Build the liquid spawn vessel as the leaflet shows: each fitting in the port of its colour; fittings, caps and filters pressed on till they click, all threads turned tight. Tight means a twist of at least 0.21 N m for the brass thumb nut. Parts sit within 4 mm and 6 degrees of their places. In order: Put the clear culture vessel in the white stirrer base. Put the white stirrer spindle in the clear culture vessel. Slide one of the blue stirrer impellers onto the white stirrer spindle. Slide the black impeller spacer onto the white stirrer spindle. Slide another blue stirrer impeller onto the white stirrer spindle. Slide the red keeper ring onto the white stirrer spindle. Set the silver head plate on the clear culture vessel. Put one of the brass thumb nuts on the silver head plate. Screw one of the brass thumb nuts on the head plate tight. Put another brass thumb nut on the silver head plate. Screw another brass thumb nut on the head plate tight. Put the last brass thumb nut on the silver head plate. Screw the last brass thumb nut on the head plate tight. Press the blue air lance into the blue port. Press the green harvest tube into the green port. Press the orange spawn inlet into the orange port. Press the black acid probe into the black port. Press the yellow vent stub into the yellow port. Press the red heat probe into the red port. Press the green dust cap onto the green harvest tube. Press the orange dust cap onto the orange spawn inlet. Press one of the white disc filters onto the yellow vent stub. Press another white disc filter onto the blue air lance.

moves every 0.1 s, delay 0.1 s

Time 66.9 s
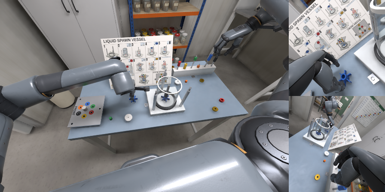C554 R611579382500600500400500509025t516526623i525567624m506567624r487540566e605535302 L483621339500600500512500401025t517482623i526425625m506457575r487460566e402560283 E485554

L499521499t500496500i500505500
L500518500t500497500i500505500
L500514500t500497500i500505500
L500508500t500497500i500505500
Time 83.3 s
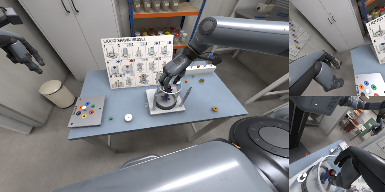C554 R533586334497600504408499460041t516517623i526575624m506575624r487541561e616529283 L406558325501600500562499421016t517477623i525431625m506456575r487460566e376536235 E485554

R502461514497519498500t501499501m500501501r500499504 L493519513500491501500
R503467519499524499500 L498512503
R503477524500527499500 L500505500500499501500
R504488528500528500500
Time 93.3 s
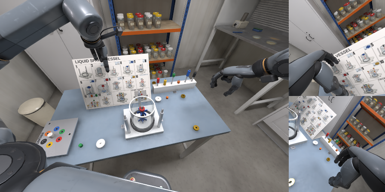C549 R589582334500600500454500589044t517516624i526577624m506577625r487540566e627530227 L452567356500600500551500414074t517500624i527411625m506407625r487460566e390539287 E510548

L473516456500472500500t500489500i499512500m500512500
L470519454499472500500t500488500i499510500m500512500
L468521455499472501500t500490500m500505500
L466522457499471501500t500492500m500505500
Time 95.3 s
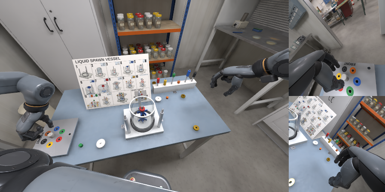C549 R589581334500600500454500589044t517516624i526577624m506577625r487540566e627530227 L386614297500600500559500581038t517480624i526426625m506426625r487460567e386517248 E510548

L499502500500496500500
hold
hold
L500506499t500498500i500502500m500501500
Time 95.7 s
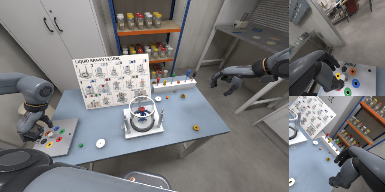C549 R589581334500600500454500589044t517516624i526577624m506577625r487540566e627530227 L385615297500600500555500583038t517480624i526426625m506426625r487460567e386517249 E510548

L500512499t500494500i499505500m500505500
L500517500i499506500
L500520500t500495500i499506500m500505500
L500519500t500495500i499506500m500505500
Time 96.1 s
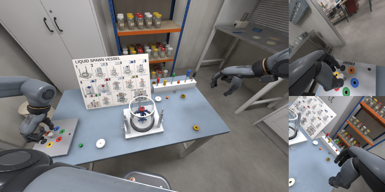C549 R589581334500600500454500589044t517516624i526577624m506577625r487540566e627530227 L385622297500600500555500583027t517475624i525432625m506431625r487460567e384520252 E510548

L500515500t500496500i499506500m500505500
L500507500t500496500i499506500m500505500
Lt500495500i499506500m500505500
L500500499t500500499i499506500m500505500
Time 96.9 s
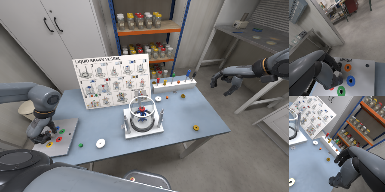C549 R589581334500600500454500589044t517516624i526577624m506577625r487540566e627530227 L385626297500600500555500583013t517470623i525441625m506438624r487460566e384522254 E510548

L500498500r500500497
L500489500t505464483i498519492m500518492r500500497
L503479500500498500500m500518491r500500497
L515471502500490500500r500500497
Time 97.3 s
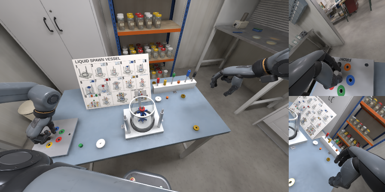C549 R589581334500600500454500589044t517516624i526577624m506577625r487540566e627530227 L386622297500600500554500584012t516468623i525441624m506438625r487460561e385520252 E510548

L529465505500483500500
L537463507500481500500r500499497
L541464508500481500500
L543466508500482499500
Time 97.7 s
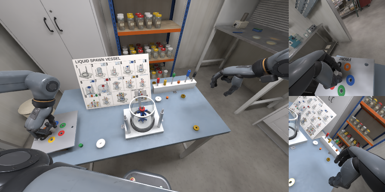C549 R589581334500600500454500589044t517516624i526577624m506577625r487540566e627530227 L398609299499600500533500594011t516468623i525442624m506438625r487459558e385520253 E510548

L544467507500483499500r500499499
L546468507500484499500
L545469508500484500500
L546469509500484500500
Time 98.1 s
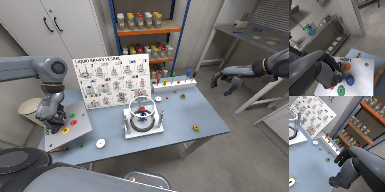C549 R589581334500600500454500589044t517516624i526577624m506577625r487540566e627530227 L417596303499600500509500600011t516468623i525442624m506438625r487458557e383525258 E510548

L546470508500484499500
L546470508500483499500
L546471508500483499500
L547472508500484499500e504518530
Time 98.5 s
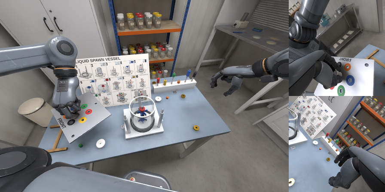C549 R589581334500600500454500589044t517516624i526577624m506577625r487540566e627530227 L439582307499600500481500598011t516468623i525442624m506438625r487458557e383533269 E510548

L548472508500484499500e507515531
L549473508500483499500e511513533
L549475508500483499500e514511533
L549476508501483499500
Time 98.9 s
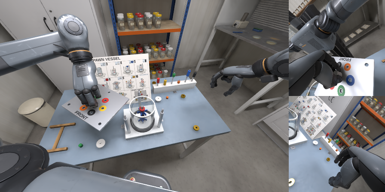C549 R589582334500600500454500589044t517516624i526577624m506577625r487540566e627530227 L458573310499600499460500592011t516468623i525442624m506438625r487458557e387540284 E510548

L550478508501482499500
L551481509500481499500
L551485509500480499500t507464483m500519490r500499499
L552493509501478499500
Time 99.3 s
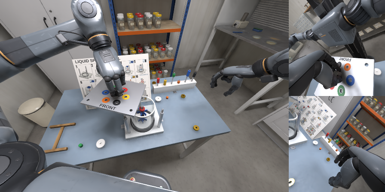C549 R589581334500600500454500589044t517516624i526577624m506577625r487540566e627530227 L479564314499600499437500577011t516468623i525442624m506438625r487458557e397542298 E510548

L549503508502478499500
L535515506501482499500
L519523504501487499500
L507521502501492499500
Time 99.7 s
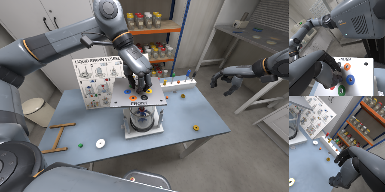C549 R589582334500600500454500589044t517516624i526577624m506577625r487540566e627530227 L496568317499600499417500556011t517467623i525442624m506438625r486457556e402543303 E510548

L501515500
L499508500
L500505500501500499500
hold
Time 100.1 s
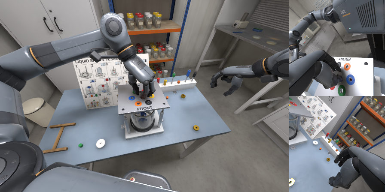C549 R589581334500600500454500589044t517516624i526577624m506577625r487540566e627530227 L498575318499600499415500552011t517467623i525441624m506438625r486457556e401545302 E510548

hold
hold
L500499498502500499500
L500501498503500499500
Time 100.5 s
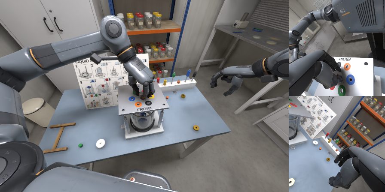C549 R589582334500600500454500589044t517516624i526577624m506577625r487540566e627530227 L498576317500600500415500552011t517467623i525441624m506438625r486457556e400545302 E510548

L499502498504500499500
L499502497504501498500
L499501497503501498500
L500501498503500499500
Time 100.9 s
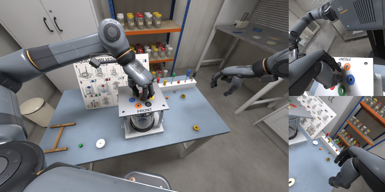C549 R589581334500600500454500589044t517516624i526577624m506577625r487540566e627530227 L497577317502600505415500553011t517467623i525441624m506438625r486457556e399545300 E510548

L500502499
L500502499
hold
hold
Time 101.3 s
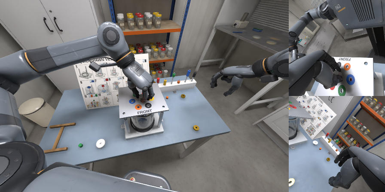C549 R589581334500600500454500589044t517516624i526577624m506577625r487540566e627530227 L497579317503600507415499553011t517467623i525441624m506438625r486457556e398545299 E510548

L500498500
hold
hold
L500498499
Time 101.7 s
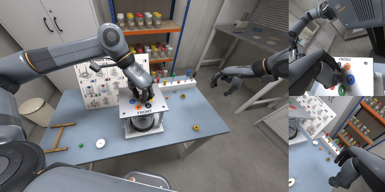C549 R589581334500600500454500589044t517516624i526577624m506577625r487540566e627530227 L497579317503600507415499553011t517467623i525441624m506438625r486457556e398545299 E510548

L500499499501501500500
L500502499
L500505499
L500506499
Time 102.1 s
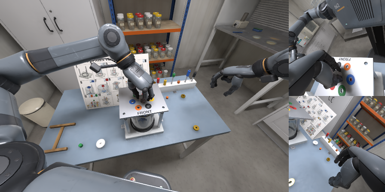C549 R589581334500600500454500589044t517516624i526577624m506577625r487540566e627530227 L498580317503600507416499554011t517467623i525441624m506438625r486457556e398546299 E510548

L500505500
hold
hold
hold
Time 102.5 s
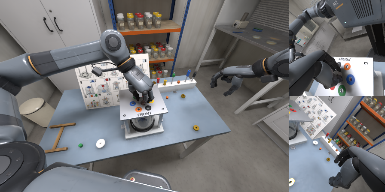C549 R589581334500600500454500589044t517516624i526577624m506577625r487540566e627530227 L498583317503600507416499554011t517467623i525441625m506438625r486457556e398547299 E510548

hold
hold
L500497499
hold
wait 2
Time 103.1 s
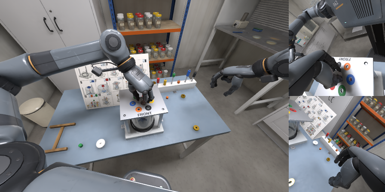C549 R589581334500600500454500589044t517516624i526577624m506577625r487540566e627530227 L498583317503600507416499554011t517467623i525441624m506438625r486457556e398547299 E510548

L500503499
L500507499
L500508499
L500506499
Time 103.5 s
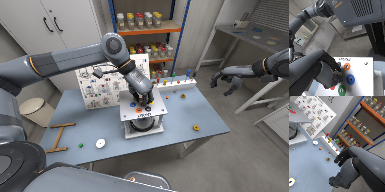C549 R589581334500600500454500589044t517516624i526577624m506577625r487540566e627530227 L498586317503600507416499554011t517467623i525441624m506438625r486457556e398548299 E510548

L500503499
hold
hold
R493496506 L500499499500499500500t504473489i499514495m500515493
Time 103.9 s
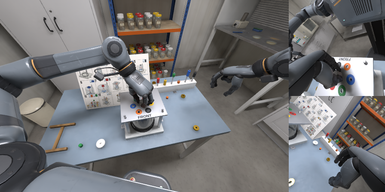C549 R589581334500600500454500589044t517516624i526577624m506577625r487540566e627530227 L498587317503600507416499554011t517467623i525441624m506438625r486457556e398548299 E510548

R485494515 L500499499500498500500t501490498i500505499m500505498
R475494526 Lt500501500i500499500m500499500
R466497534 Li500499500m500499500
R460499541 L499499500t500501499i500498499m500498499
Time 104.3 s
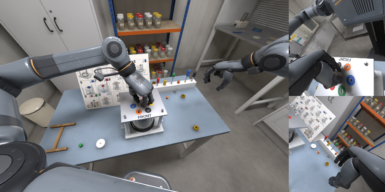C549 R579579344500600500454500589044t517516624i526577624m506577625r487540566e627534242 L498587317503600507415499552016t517471624i525440625m506436625r486457556e397548299 E510548

R458501544 L499498500i500498500m500498500
R457504545e481511557 L499490500t500504500i501493500m500495500r500501502
R456506545 L499479500499499500500t500510500i501488500m500489500r500501505
R456507544501501499500 L495466500496497502500t500511500i501488500r500501505
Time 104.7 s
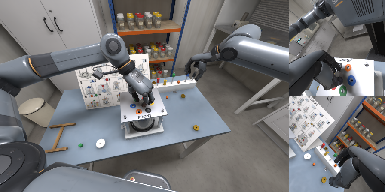C549 R560580364500600499454500589044t517516624i526577624m506577625r487540566e619539267 L497582317503600507414499552027t517475623i525433625m506430625r487458558e398546299 E510548

R457510543 L487457500493495503500t500507500m500495500r500501505
R458512544 L472457503495491502500r500501505
R458515544 L458463506498488500500r500501505
R457518542e453510538 L448473511499486500500
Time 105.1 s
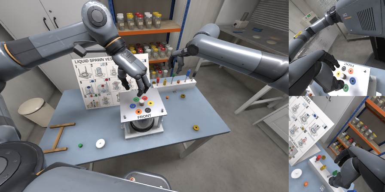C549 R539587385500600499455501589044t517516624i526577624m506577625r487540566e602545287 L483563318500600500407500538040t516482623i526425625m506425625r487460566e392539291 E510548

R458523541e450509532 L445482517500486500500
R463530539 L446490523500487500500
R468538535 L447496528499487501500
R477543526 L449500531499488501500
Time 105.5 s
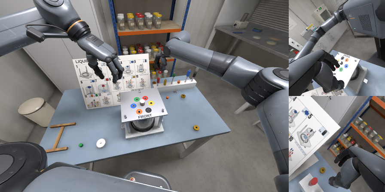C549 R525598400500600499455501589044t517516624i526577624m506577625r487540566e579551300 L462559327500600500402500521040t516482623i526425625m506425625r487460567e384532273 E510548

R485547517 L449502534500489501500
R494541509 L451504535500489501500
R500533503 L453505537500489501500
R502524501 L454506539501489501500
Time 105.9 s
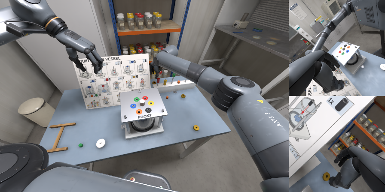C549 R520617404500600499455501589044t517516624i526577624m506577625r487540566e568560302 L437560345500600499400500502040t516482623i526425625m506425625r487460567e383532270 E510548

R501516500 L457508540501490500500
R501510500 L461510539500490501500e505509519
R500507500 L467511536500491501500
L476509527500492501500
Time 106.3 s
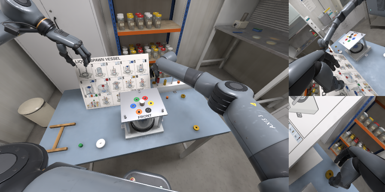C549 R521621404500600500455500589044t517516624i526577624m506577625r487540566e567562301 L422564359501600499401501489040t516482623i526425625m506425625r487460567e385536278 E510548

L486508518500494501500
R500499499 L495505508501497501500
L500501502
hold
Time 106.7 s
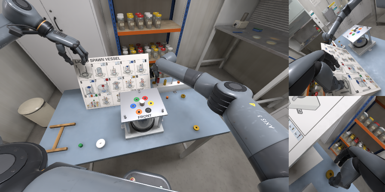C549 R520621404500600500455500589044t517516624i526577624m506577625r487540566e567562301 L418566364500600500401500483040t516482623i526425625m506425625r487460567e386538280 E510548

hold
hold
L500500500
L500500500
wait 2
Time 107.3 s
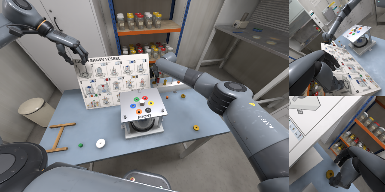C549 R520621404500600500455500589044t517516624i526577624m506577625r487540566e567562301 L418566364500600500401500483040t516482623i526425625m506425625r487460567e386538280 E510548

R501505499t500506500i500496501m500494500
R501511499e500502499 L500500500
R501515499i500495500m500494500e498505498
R501516499t500505500i499493500m500494500e496507499
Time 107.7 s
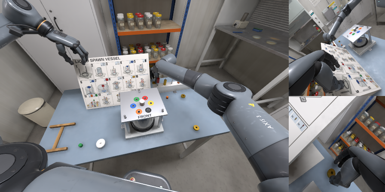C549 R521625404500600500455500589034t517521624i526573625m506571625r487540566e566564301 L418566364500600500401500483040t516482623i526425625m506425625r487460567e386538280 E510548

R500516499t500505500i499494500m500494500e495507499 L500500500
R501514500t500505500i499494500m500494500
R500507500t500505500i499493500m500494500
Rt499500500i499493500m500499500
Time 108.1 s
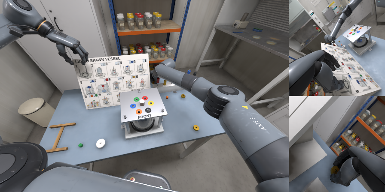C549 R521631404500600500455500589023t517525624i525565625m506565625r487540566e564566301 L418566364500600500401500483040t516482623i526425625m506425625r487460567e386538280 E510548

Rt500502499i500498499m500498499
Rt501515496i500494498m500493497r500500499 L501500500
Rt503527492i499490496m500488495r500500497
Ri499489496m500488495
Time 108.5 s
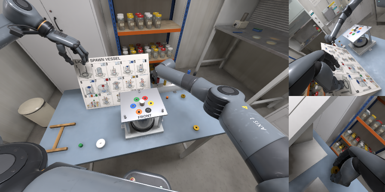C549 R521631404500600500455500589020t517527624i525563625m506564625r487540565e564566301 L418566364500600500401500483040t516482623i526425625m506425625r487460567e386538280 E510548

Ri499488496m500487495r500500497
R500498500r500500497
R500490500r500500497
R500479499r500500497
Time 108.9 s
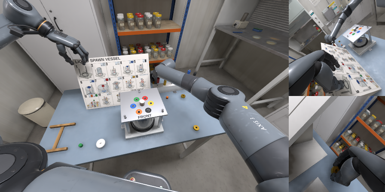C549 R521629404500600500455500589019t517527624i525563625m506564625r487540561e565566301 L418567364500600500401500483040t516482623i526425625m506425625r487460567e386538280 E510548

R502464497
R503453494r500501497
R505446488t503527491i499487496m500486494e529472497
R506444482t503530489i499486495m500485493e532469494
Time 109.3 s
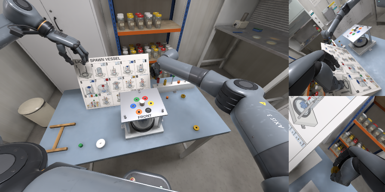C549 R522610401500600501455500589019t517527624i525562625m506564625r487541558e575557300 L418567364500600500401500483040t516482623i526425625m506425625r487460567e386538280 E510548

R508446475t504533487i499484494m500483492r500501499
R507449468t504532487
R506453462r500502499
R503458457
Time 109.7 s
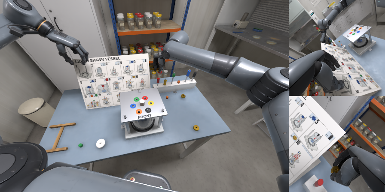C549 R525588388500600501455499590019t517528623i525562625m506564625r486542557e591545294 L418566364500600500401500483040t516482623i526425625m506425625r487460567e386538280 E510548

R498465452e529479480
R492470448e525480480
R485476446e519485483
R478482446e511487488
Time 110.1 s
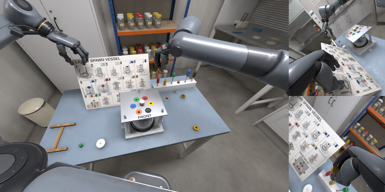C549 R520574363500600501455499590019t517528623i525562625m506564625r486543556e602538286 L418567364500600500401500483040t516482623i526425625m506425625r487460567e386538281 E510548

R470489449
R463495453
R459500459
R458504466499500500500
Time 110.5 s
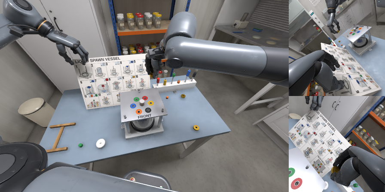C549 R504572343500600501455499590019t517528623i525562625m506564625r486543556e601534286 L418566364500600500401500483040t516482623i526425625m506425625r487460567e386538281 E510548

R465507476
R475509485
R486511493
R496512498e498502502
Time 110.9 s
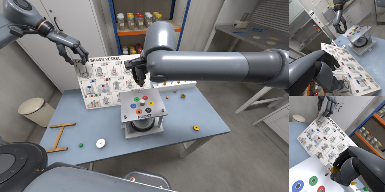C549 R495576338500600500456500590019t517528623i525562625m506564625r486543556e594535291 L418566364500600500401500483040t516482623i526425625m506425625r487460567e386538280 E510548

R500509500
R501505500
R500503499
hold
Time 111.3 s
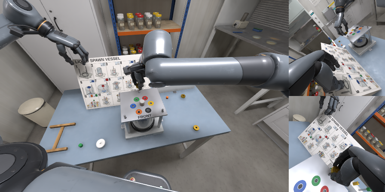C549 R495579338500600500455500590019t517528623i525562625m506564625r486543556e594536291 L418566364500600500401500483040t516482623i526425625m506425625r487460567e386538280 E510548

hold
hold
R500502499
R500504499501500499500
R499507499
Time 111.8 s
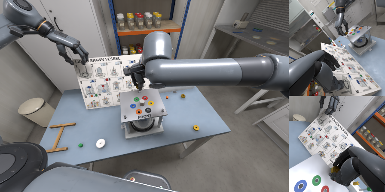C549 R495580338501600501455500590019t517528623i525562625m506564625r486543556e594536291 L418566364500600500401500483040t516482623i526425625m506425625r487460567e386538280 E510548

R499509499501500499500
R500509499
R501508499
R501505500
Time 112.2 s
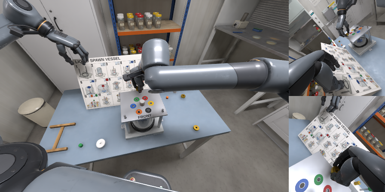C549 R495584337501600502455499590019t517528623i525562625m506564625r486543556e594538292 L418566364500600500401500483040t516482623i526425625m506425625r487460567e386538280 E510548

hold
hold
hold
R500501500500501500500
R500503500
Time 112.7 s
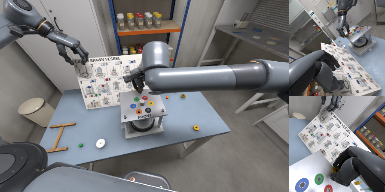C549 R495584337501600502456499590019t517528623i525562625m506564625r486543556e594538292 L418566364500600500401500483040t516482623i526425625m506425625r487460567e386538280 E510548

R500504500500502500500
R500503500500503500500
R500501500500507500500
R501501500500513500500
